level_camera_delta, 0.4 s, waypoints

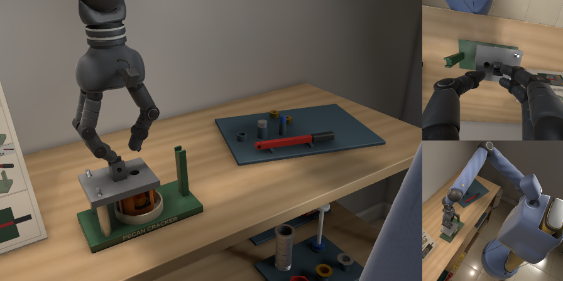R -174 320 616, -3 100 -2, -84 -3 -55, 29, tips 0 -26 176, 15 25 177, -15 25 177. Camera 481, -2 46 89, 100 4 0

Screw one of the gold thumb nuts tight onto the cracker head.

R577484582500442500503t500498501i500501500m500501500
